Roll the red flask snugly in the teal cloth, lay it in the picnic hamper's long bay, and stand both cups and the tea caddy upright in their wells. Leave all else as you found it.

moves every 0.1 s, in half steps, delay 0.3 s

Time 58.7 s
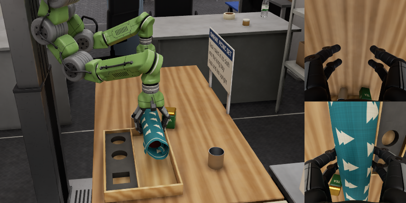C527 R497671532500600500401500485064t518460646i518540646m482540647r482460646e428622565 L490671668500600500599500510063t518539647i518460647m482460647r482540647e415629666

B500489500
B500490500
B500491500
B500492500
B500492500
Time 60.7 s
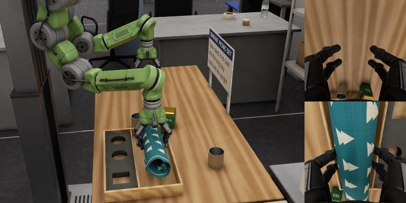C527 R498682521500600500401500486064t518460646i518540646m482540647r482460646e429625553 L491671657500600500599500511063t518539647i518460647m482460647r482540647e417629654

R497522501
R500508500
R499500502500502500500r500544485
R497498501
hold
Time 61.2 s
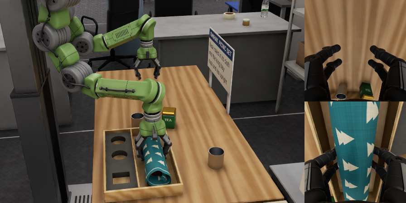C527 R498692521500600500401500486064t518460646i518540646m482540647r482460646e428628554 L491671657500600500599500511063t518539647i518460647m482460647r482540647e417629654

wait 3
Rt500528493i500457487m500457486r500541487
Rt500514498i500475496m500475495r500523496
Rt500497500i500500501m500500501r500499500
R497496501t500489500i500511500m500511500r500489500
R497492501t500488500i500512500m500513499r500487500
R497488501t500490500i500512500m500512499r500488500
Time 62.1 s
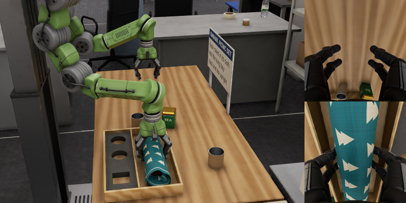C527 R498693521500600500401500487064t518460646i518540646m482540647r482460646e428628554 L491671657500600500599500511063t518539647i518460647m482460647r482540647e417629654

R500472500t500497500i500505500m500505499r500495500
R500452500i500501500m500501500r500500499
R502430501t500501500i500499500m500499500r500502500
R511418500
R544434495i500499500
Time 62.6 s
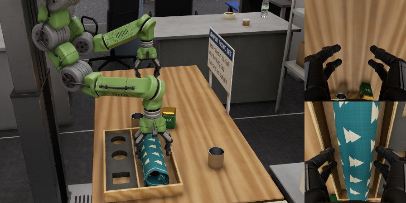C527 R498688521500600500401500487089t518448646i518552647m482552646r482447647e428627554 L491671657500600500599500511063t518539647i518460647m482460647r482540647e417629654

R576466492
R594486489
R599496489
R599498489
R596498490
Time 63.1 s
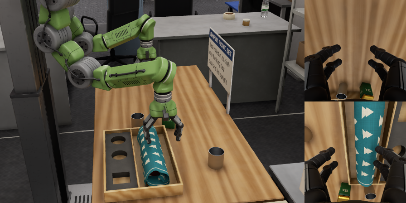C527 R510673520500600500401500487087t518448646i518551647m482552646r482449647e438623550 L491671657500600500599500511063t518539647i518460647m482460647r482540647e417629654

R595496492
R595498492
R594502491
R587506491
R562520493
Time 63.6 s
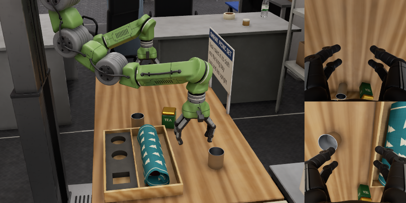C527 R538673518499600500401499487087t518448646i518551647m482552646r482449647e463616542 L491671657500600500599500511063t518539647i518460647m482460647r482540647e417629654

R534530498
R511522500
R500506500
hold
hold
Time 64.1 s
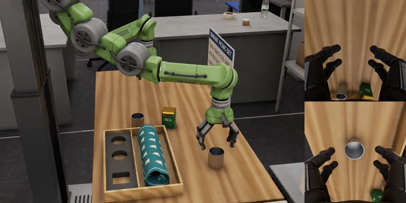C527 R555678516499600500401499487087t518448646i518551647m482552646r482449647e482606538 L491671657500600500599500511063t518539647i518460647m482460647r482540647e417629654

R497522501t500503500i500498500m500497500r500503500
R497546501t500505500i500495500m500494500r500505500
R499550502
R500540500i500495500m500494500r500505500
R497522501t500502500i500495500m500495500r500505500
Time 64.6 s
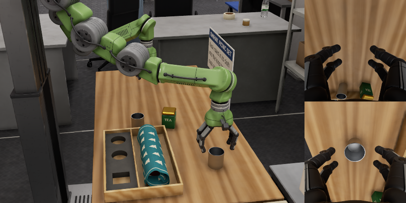C527 R555682516499600500401499487085t518450646i518551647m482550646r482450647e482606538 L491671657500600500599500511063t518539647i518460647m482460647r482540647e417629654

R496506500i500495500m500495500r500505500
Rt500502500i500495500m500495500r500505500
Rt500504500i500495500m500495500r500505500
Rt500504500i500495500m500495500r500505500
Rt500505500i500495500m500495500r500505500
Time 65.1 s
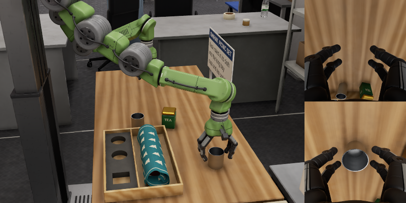C527 R555690516500600500401500487073t518454646i518543647m482542646r482458647e484606537 L491671657500600500599500511063t518539647i518460647m482460647r482540647e417629654

Rt500505500i500495500m500495500r500505500
Rt500505500i500495500m500495500r500505500
Rt500505500i500495500m500495500r500505500
Rt500505500i500495500m500495500r500505500
Rt500505500i500495500m500495500r500505500
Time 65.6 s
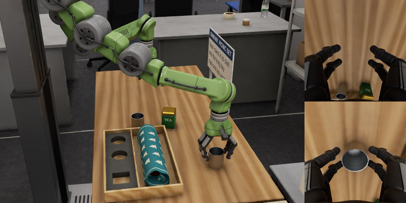C527 R555690516500600500401500487060t518461646i518536647m482536646r482464647e484606537 L491671657500600500599500511063t518539647i518460647m482460647r482540647e417629654

Rt500505500i500495500m500495500r500505500
Rt500505500i500495500m500495500r500505500
Rt500505500i500495500m500495500r500501500
Rt501500500i500498500m500499500r500502500
Rt500504499i500492498m500493498r500508498
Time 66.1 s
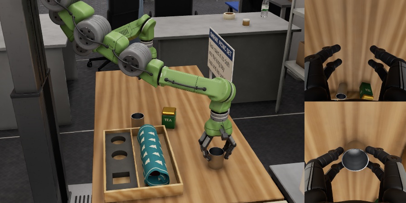C527 R555689516500600500401500487047t518468646i518530647m482530646r482470647e484606537 L491671657500600500599500511063t518539647i518460647m482460647r482540647e417629654

Rt500509498i500486496m500487497r500515496
Rt500512497i500482495m500483495r500519495
Rm500485496r500517495
Ri500483495
hold
hold
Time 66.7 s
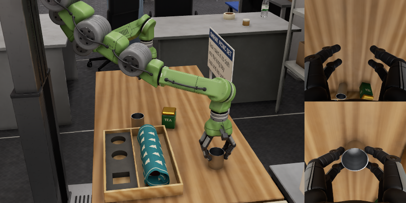C527 R555690516500600500401500487042t519470646i518528647m482526646r482473646e484606537 L491671657500600500599500511063t518539647i518460647m482460647r482540647e417629654

hold
R498496504
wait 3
R497468501
R497438501
R495414502
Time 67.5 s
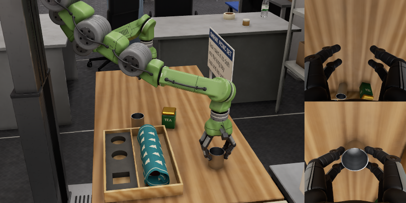C527 R555689516500600500401500487041t519471646i518528646m482525646r482474646e484606538 L491671657500600500599500511063t518539647i518460647m482460647r482540647e417629654

R491404505
R473410512
R446430522
R422460533
R408486540
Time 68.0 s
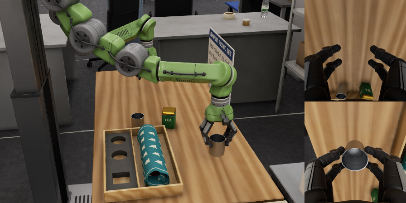C527 R555673516500600500401500487041t519471646i518528646m482525646r482474646e480606539 L491671657500600500599500511063t518539647i518460647m482460647r482540647e417629654

R403498542
R403500542
R403500542
R405502541
R405502541
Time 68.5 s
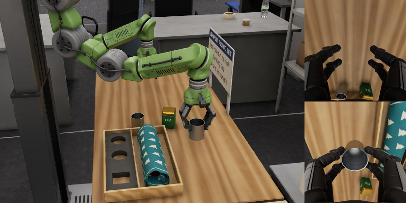C527 R535663524501600500401501487041t519471646i518528646m482525646r482474646e461614545 L491671657500600500599500511063t518539647i518460647m482460647r482540647e417629654

R408502540
R424500532t499511497i501483495m501486496r501515496
R446500522i501483495m501486496r501515496
R471500511i501483495m501486496r501515496
Ri501483495m501486496r501515496
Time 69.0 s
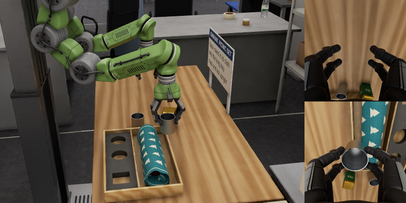C527 R510663535501600500401501487041t519471646i518528646m482525646r482474646e436620553 L491671657500600500599500511063t518539647i518460647m482460647r482540647e417629654

Ri501483495m501486496r501515496
Ri501483495m501486496r501515496
Ri501483495m501486496r501515496
Ri501483495m501486496r501515496
R497500501i501483495m501486496r501515496
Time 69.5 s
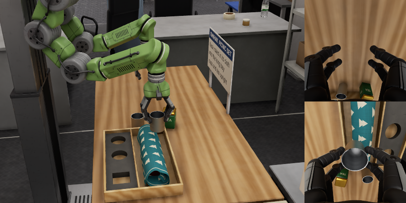C527 R502663538500600500401500487041t519471646i518528646m482525646r482474646e430620555 L491671657500600500599500511063t518539647i518460647m482460647r482540647e417629654

R497502501i501483495m501486496r501515496
Ri502483495m502486496r502515496
Ri502483495m502486496r502515496
R498498499i502483495m502486496r502515496
Ri502483495m502486496r502515496
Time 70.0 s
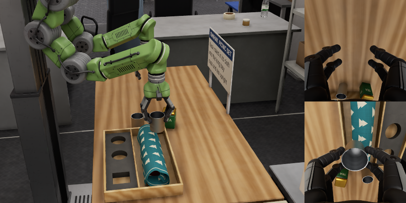C527 R502664538500600500401500487041t519471646i518528646m482525646r482474646e430620555 L491671657500600500599500511063t518539647i518460647m482460647r482540647e417629654

Ri502483495m502486496r502515496 B498501495
Ri502483495m502486496r502515496 B492505482
Ri502483495m502486496r502515496 B484510464
Ri502483495m502486496r502515496 B478515449
Ri502483495m502486496r502515496 B475518442
Ri502483495m502486496r502515496 B475518443
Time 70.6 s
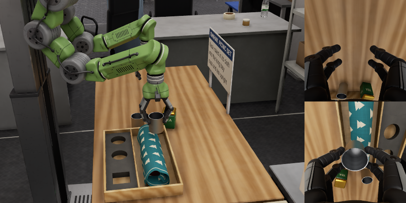C527 R500664536499600500401499489041t519471646i518528646m482525646r482474646e427620555 L492671655500600500600500508063t518539647i518460647m482460647r482540647e417629655

Ri502483495m502486496r502515496 B479515451
Ri502483495m502486496r502515496 B485510465
Ri502483495m502486496r502515496 B493505483
Ri502483495m502486496r502515496
Ri502483495m502486496r502515496
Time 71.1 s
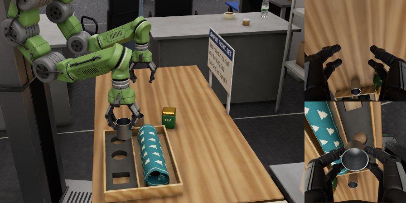C527 R470663525500600500400500509041t519471646i518528646m482525646r482474646e404620558 L485670644501600500599500488063t518539647i518460647m482460647r482540647e414629658

Ri502483495m502486496r502515496
Ri502483495m502486496r502515496
Ri502483495m502486496r502515496
Ri502483495m502486496r502515496
Ri502483495m502486496r502515496
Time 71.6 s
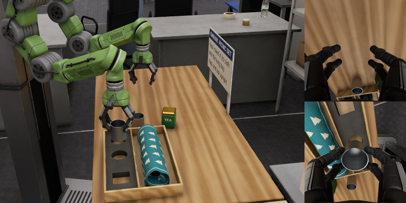C527 R468664524500600500401500512041t519471646i518528646m482525646r482474646e401620559 L487671642500600500599500485063t518539647i518460647m482460647r482540647e414629658

Ri502483495m502486496r502515496
Ri502483495m502486496r502515496
Ri502483495m502486496r502515496
R498512499i502483495m502486496r502515496
R496528500i502483495m502486496r502515496
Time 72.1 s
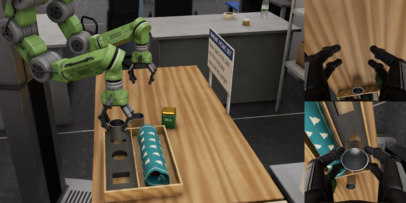C527 R467663524500600500401500512041t519471646i518528646m482525646r482474646e401620559 L486671643500600500599500485063t518539647i518460647m482460647r482540647e413629659

R496540500i502483495m502486496r502515496
R498548499i502483495m502486496r502515496
R499554497i502483495m502486496r502515496
R497554497i502483495m502486496r502515496
R496544498i502483495m502486496r502515496
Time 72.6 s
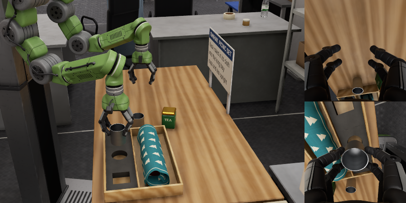C527 R467669524500600500401500512041t519471646i518528646m482525646r482474646e400622559 L486671642500600500599500485063t518539647i518460647m482460647r482540647e413629659

R497532501i502483495m502486496r502515496
R497526501i502483495m502486496r502515496
R497524501i502483495m502486496r502515496
R498522499i502483495m502486496r502515496
R500516500i502483495m502486496r502515496
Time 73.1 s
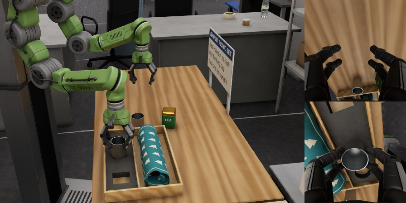C527 R467682523500600500401499512041t519471646i518528646m482525646r482474646e399627559 L486671642500600500599500485063t518539647i518460647m482460647r482540647e413629659

R500510500i502483495m502486496r502515496
Ri502483495m502486496r503515496
Ri503483495m503486496r503515496
Ri503483495m503486496r503515496
Rt499509498i502486496m502488497r502513497
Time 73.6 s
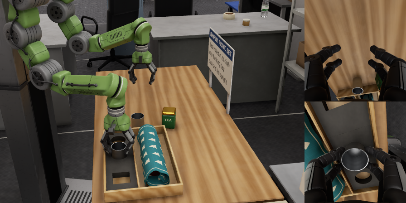C527 R467688523500600500401500512041t519471646i518528646m482526646r482474646e399628559 L486671642500600500599500485063t518539647i518460647m482460647r482540647e413629659

Rt500504499i501494499m501495499r501505499
R497498501t500499500i500501500m500501500r500499500
hold
R498498499t500498500i500501500m500502500r500498500
R498494499t500498500i500502500m500502500r500498500
R498490499t500496500i500505500m500505500r500495500
R497476501t500491500i500510500m500512500r500488500
R498458504t500493500i500508500m500510500r500490500
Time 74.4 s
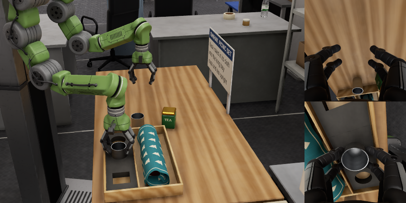C527 R467687523500600500401500512045t519469646i518530647m482528646r482472647e399628559 L486671642500600500599500485063t518539646i518460647m482460647r482540647e413629659

R503442517t500496500r500493500
R507436538r500498500
R515454564
R520482583
R522496593
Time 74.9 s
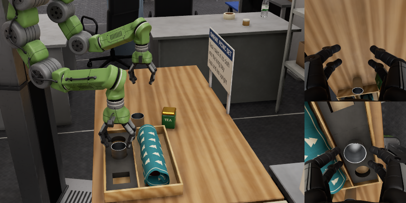C527 R467679525500600500401500512062t519461646i518539647m482538646r482461647e399626560 L486671642500600500599500485063t518539647i518460647m482460647r482540647e413629659

R523500596
R523500596
R523500596
R523500596
R523500596
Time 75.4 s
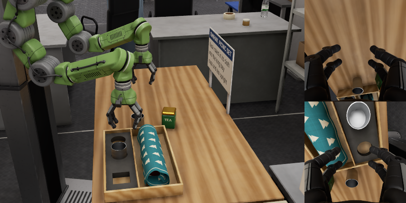C527 R473673546500600499401500512062t519461646i518539647m482539646r482461647e399625561 L486671643500600500599500485063t518539647i518460647m482460647r482540647e413629659

R522504593
R522508589
R516518568
R509530539
R503526517
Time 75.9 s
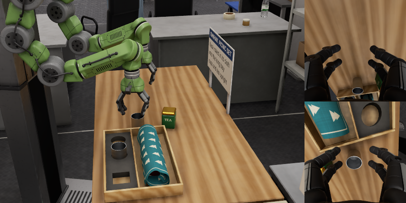C527 R479673570500600499401500512062t519461646i518539647m482539646r482461647e404626563 L486671642500600500599500485063t518539647i518460647m482460647r482540647e413629659

hold
hold
hold
hold
hold
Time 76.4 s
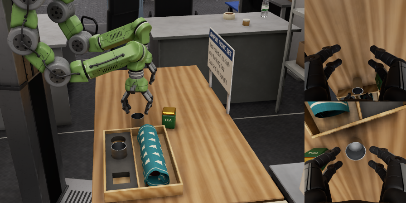C527 R482679583500600500401500512062t519461646i518539647m482539646r482461647e408628565 L486671643500600500599500485063t518539647i518460647m482460647r482540647e413629659

R498500499
R499500497
hold
hold
hold
R497522501t500504500i500496500m500496500r500504500
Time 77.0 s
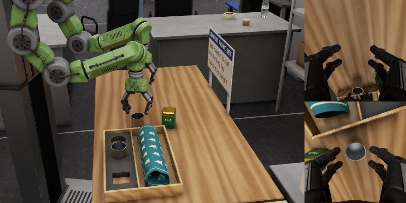C527 R482679582500600500401500512062t519461646i518539647m482539646r482461647e408628565 L486671643500600500599500485063t518539647i518460647m482460647r482540647e413629659

R497544501t500505500i500495500m500495500r500505500
R497546503i500495500r500505500
R497540503t500505500i500495500m500495500r500505500
R497524501t500504500i500495500m500495500r500505500
R498506499500500500500t500504500i500495500m500495500r500505500
Rt500504500i500495500m500495500r500505500
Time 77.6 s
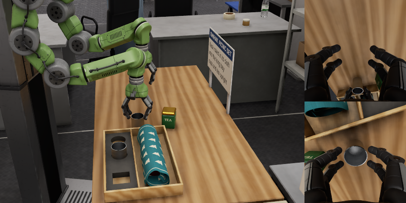C527 R482685583500600500401500512055t519464646i518536647m482536646r482464647e407629565 L486671643500600500599500485063t518539647i518460647m482460647r482540647e413629659

Rt500504500i500495500m500495500r500505500
Rt500504500i500495500m500495500r500505500
Rt500501500i500499500m500499500r500501500
Rt500504499i500493498m500494498r500507498
Rt500508498i500487496m500488497r500513496
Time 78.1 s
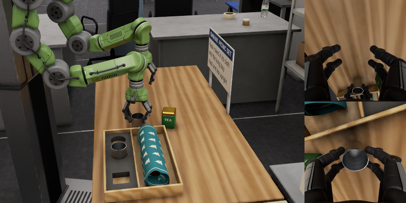C527 R482689583499600500401499512042t519471646i518529647m482529646r482471647e407630565 L486671643500600500599500485063t518539647i518460647m482460647r482540647e413629659

Rt500512497i500482495m500483495r500518495
hold
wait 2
R498468499500498500500
R497434497500494500500
R491416485500492500500
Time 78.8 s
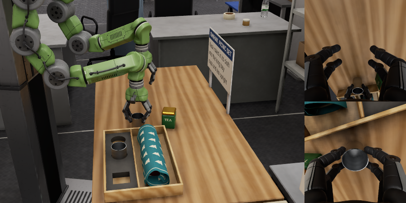C527 R482689583499600500401499512038t519473646i518527646m482526646r482473646e407630565 L486671643500600500599500485063t518539647i518460647m482460647r482540647e413629659

R481416470500490500500
R465442441500488500500
R452474415500488500500
R448492405499490502500
R448500405497492501500
